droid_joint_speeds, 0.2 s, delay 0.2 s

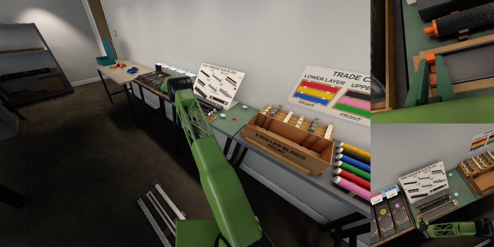R joints -18 64 53 125 -55 95, 1200 193 943, 49 -55 -68, -75 -67 0, 13. Torso joints 626. Base. Camera 25 191 1558, 77 -3 -63, -4 -100 0

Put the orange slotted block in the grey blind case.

[0.00, 0.00, 0.00, 0.00, 0.00, -0.01, 0.77, 0.000, 0.000, 0.000, 0.00]
